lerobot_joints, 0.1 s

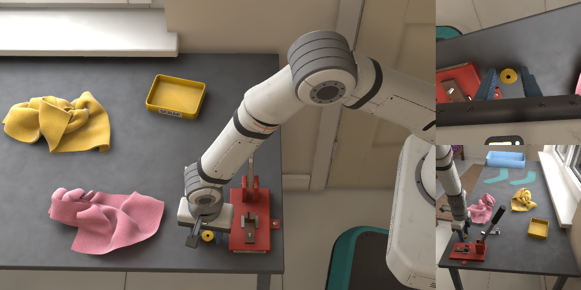R joints -20 47 106 0 27 -73, 546 179 17, 0 0 -100, 100 6 -1, 39. Torso joints 460. Camera 325 853 1426, 15 -54 -83, -97 -24 -2
{"j1.pos": -20.2, "j2.pos": 47.3, "j3.pos": 106.1, "j4.pos": -0.1, "j5.pos": 26.9, "j6.pos": -73.3, "grip.pos": 35, "t1.pos": 460.4}

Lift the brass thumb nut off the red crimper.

{"j1.pos": -20.2, "j2.pos": 47.3, "j3.pos": 106.1, "j4.pos": -0.1, "j5.pos": 26.9, "j6.pos": -73.3, "grip.pos": 38, "t1.pos": 460.4}
